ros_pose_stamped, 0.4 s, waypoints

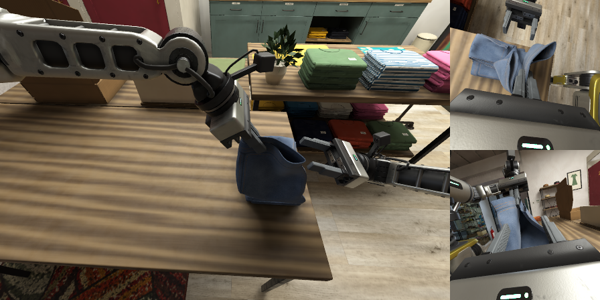R 396 -199 1014, 4 95 31, 100 -4 1, 66. L 371 -69 1071, -3 -59 -81, -100 5 0, 4. Base. Head 0 49. Camera 118 0 1341, 66 0 -75, 0 -100 0
right_pose: {position: {x: 0.3962, y: -0.1986, z: 1.0143}, orientation: {x: -0.421, y: -0.407, z: -0.586, w: 0.559}}
right_gripper: {position: 0.0656}
left_pose: {position: {x: 0.3706, y: -0.0687, z: 1.0708}, orientation: {x: 0.655, y: -0.689, z: 0.214, w: 0.226}}
left_gripper: {position: 0.0035}
base: {forward: 0.0000, left: 0.0000, turn_left: 0.000}
head: {pan: -0.001, tilt: 0.848}

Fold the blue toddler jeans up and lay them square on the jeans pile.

right_pose: {position: {x: 0.3960, y: -0.1984, z: 1.0145}, orientation: {x: -0.422, y: -0.407, z: -0.586, w: 0.559}}
left_pose: {position: {x: 0.3706, y: -0.0685, z: 1.0711}, orientation: {x: 0.655, y: -0.688, z: 0.214, w: 0.226}}
left_gripper: {position: 0.0032}
head: {pan: 0.001, tilt: 0.848}
